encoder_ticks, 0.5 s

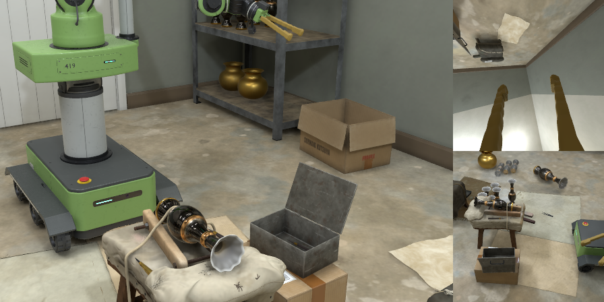R joints -70 38 159 -56 46 -115, 433 652 707, 80 44 -41, -48 88 1, 96. Torso joints 21. Camera 1983 -653 1026, -78 51 -36, 55 84 1
1252,2481,3856,1409,2575,744,96,21

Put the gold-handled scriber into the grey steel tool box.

1291,2481,3876,1434,2576,810,92,21
